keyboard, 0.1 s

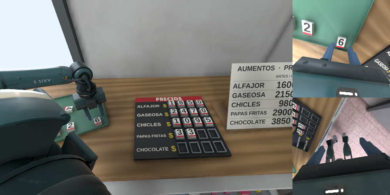R 335 234 113, 0 100 0, 76 0 -64, 110. L -217 449 417, 1 100 1, 88 -1 47, 42. Base. Head 40 40. Camera 507, 0 64 77, 100 0 0

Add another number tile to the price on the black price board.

L> f5 q1
